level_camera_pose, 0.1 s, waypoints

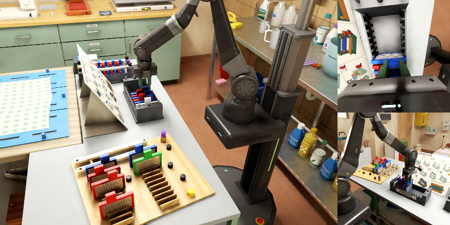R -97 686 1199, 0 100 0, 94 0 33, 29. Base. Camera 1630, 2 57 82, 100 -3 0
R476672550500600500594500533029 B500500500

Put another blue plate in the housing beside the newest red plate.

R476672550500600500594500533000 B500500499
